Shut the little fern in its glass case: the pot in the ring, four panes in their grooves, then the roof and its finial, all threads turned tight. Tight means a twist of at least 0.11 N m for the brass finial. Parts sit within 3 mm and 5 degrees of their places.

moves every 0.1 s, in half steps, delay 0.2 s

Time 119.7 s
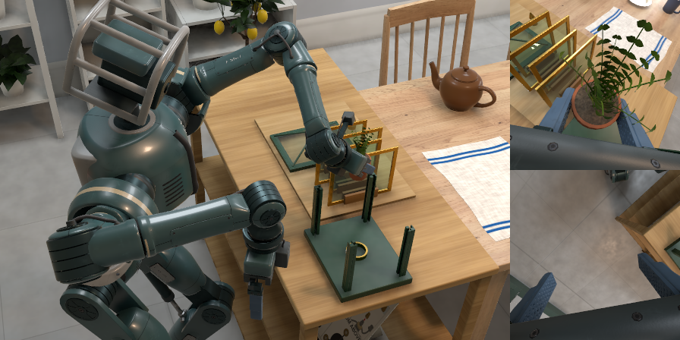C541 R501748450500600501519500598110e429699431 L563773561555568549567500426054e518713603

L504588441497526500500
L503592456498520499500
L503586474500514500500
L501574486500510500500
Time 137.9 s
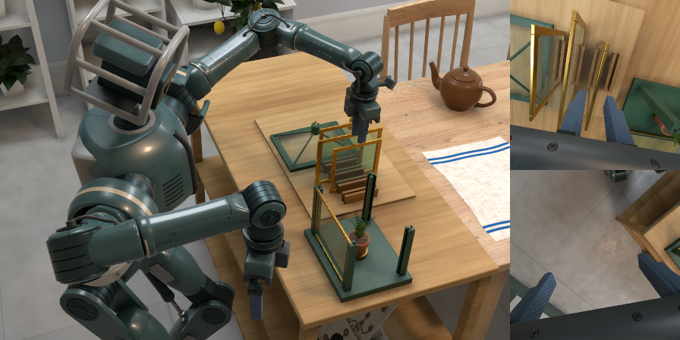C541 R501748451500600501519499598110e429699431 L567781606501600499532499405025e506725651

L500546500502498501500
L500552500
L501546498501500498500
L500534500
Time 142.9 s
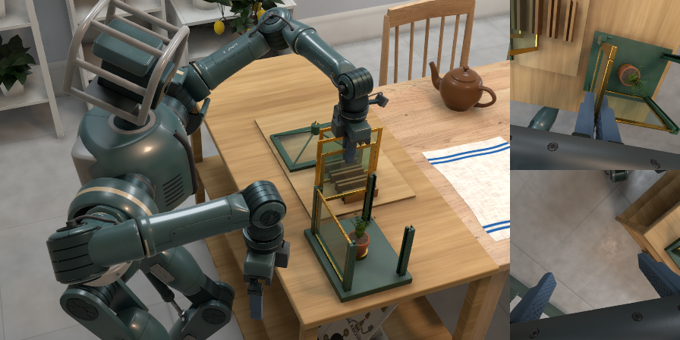C541 R501748451500600501519499598110e429699431 L555771566501600500532499405005e514716630

L502570501e510520498
L500552500
L500536500
L500522500
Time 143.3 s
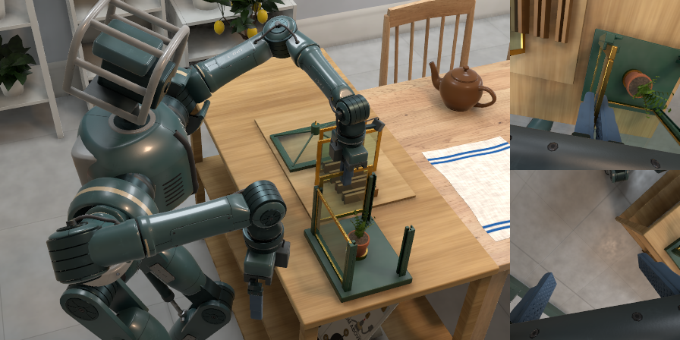C541 R501748451500600501519500598110e429699431 L555788566501600500532499405005e516721630

L498516499
hold
L500502500500500500520
hold
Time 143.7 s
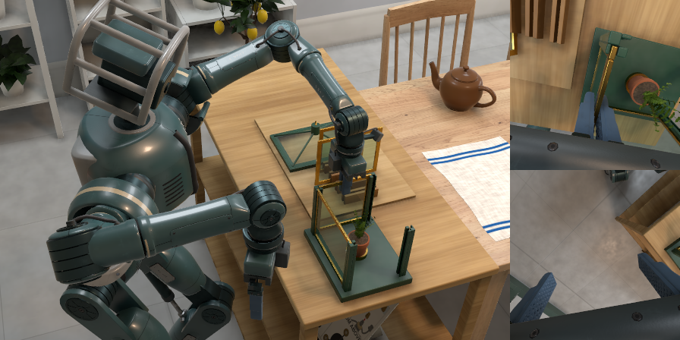C541 R501748451500600501519499598110e429699431 L555793566501600500532499405005e517723630

hold
hold
hold
hold
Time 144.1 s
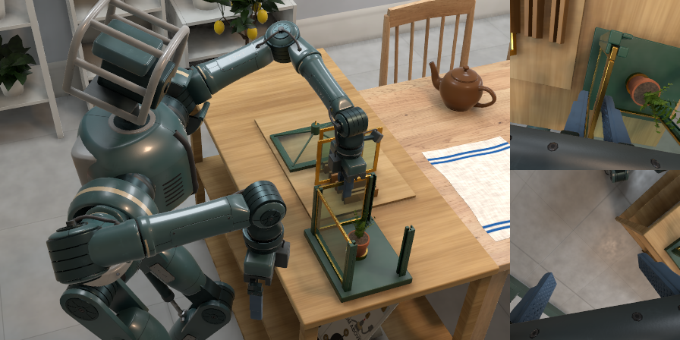C541 R501748451500600501519499598110e429699431 L555793566501600500532499405025e517723630

hold
hold
L500484500
L500464500
L500446500
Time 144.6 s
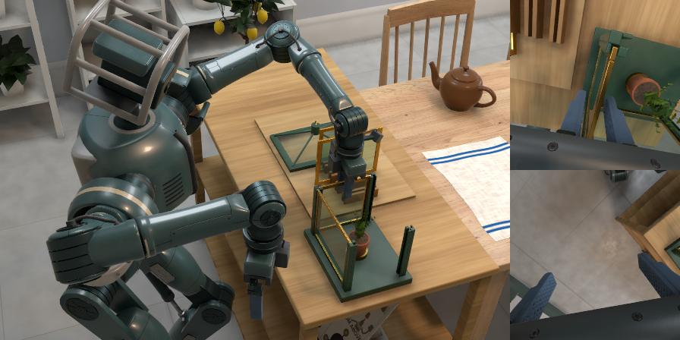C541 R501748451500600501519499598110e429699431 L555793566501600500532499405025e517723630

L501436506
L505436525500500497500
L511446550502500494500
L515468577505500491500
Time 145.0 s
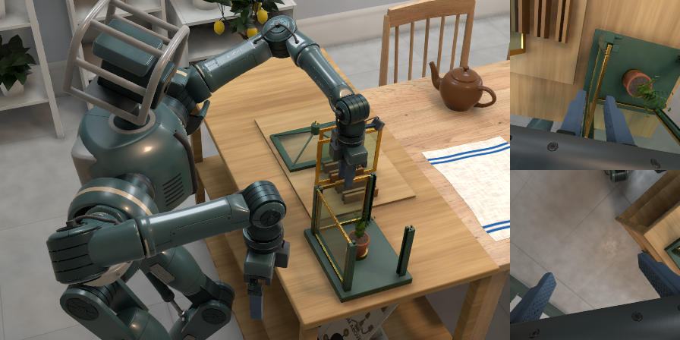C541 R501748450500600501519499598110e429699431 L555780567502600500532499405025e514718633

L520486596506500487500
L522500603505500484500e460506568
L522506606505500484500e457510566
L522510603507500485500
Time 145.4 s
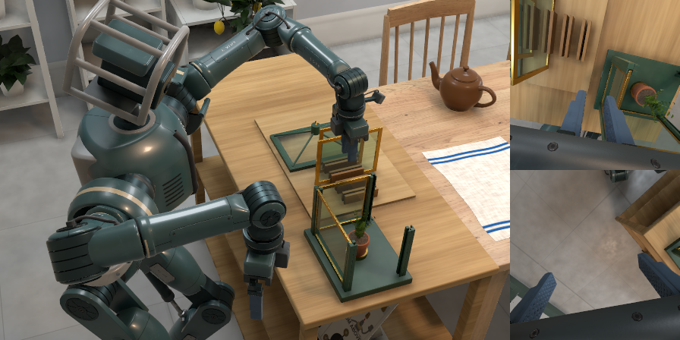C541 R501748451500600501519499598110e429699431 L559774585510599503532499405025e507718646

L522514600506498487500
L518518589504498488500
L515520574505500491500
L509520549502500494500
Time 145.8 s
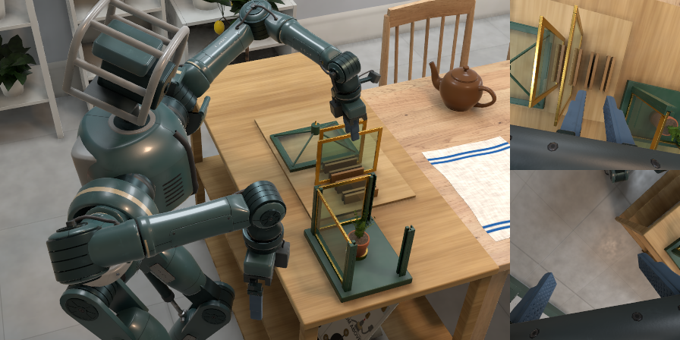C541 R501748451500600501519499598110e429700431 L563777608521598506533499406025e498723659

L506518528
L503510513501500498500
hold
hold
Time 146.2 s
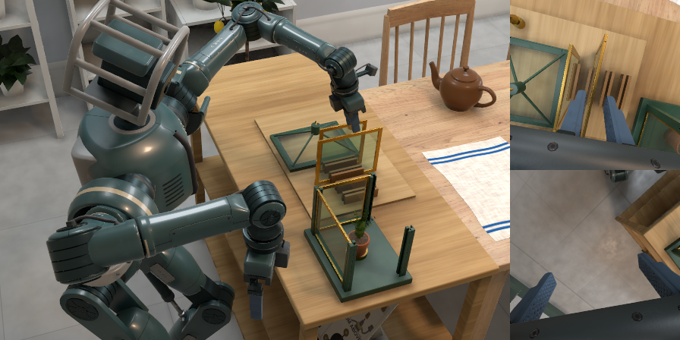C541 R501748451500600501519499598110e429700431 L565780617525597507533499405025e495726662

hold
L501518498
L501536498
L500548500
